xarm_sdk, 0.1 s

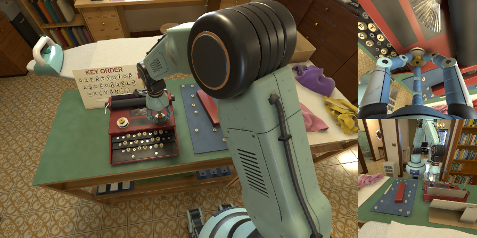R 464 227 926, 0 0 -100, 55 -83 0, 28, tips 0 -22 147, 19 11 147, -19 10 147. Base. Head -8 56. Camera 43 200 1515, 55 -8 -83, -14 -99 0
arm.set_servo_cartesian([464.3, 226.9, 925.8, 179.8, 0.1, 33.6])
arm.set_gripper_position(165)
arm.move_thumb(0.0, -21.6, 146.8)
arm.move_index(18.9, 11.1, 146.5)
arm.move_middle(-19.2, 10.5, 146.5)
base.move(0.0, 0.0, 0.0)
head.move(-7.9, 56.2)

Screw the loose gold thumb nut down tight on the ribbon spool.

arm.set_servo_cartesian([464.4, 226.7, 925.5, 179.8, 0.1, 62.1])
arm.set_gripper_position(169)
arm.move_thumb(0.0, -21.9, 147.1)
arm.move_index(19.5, 11.0, 146.9)
arm.move_middle(-18.8, 10.5, 146.8)
base.move(0.2, 0.0, 0.0)
head.move(-7.9, 56.0)
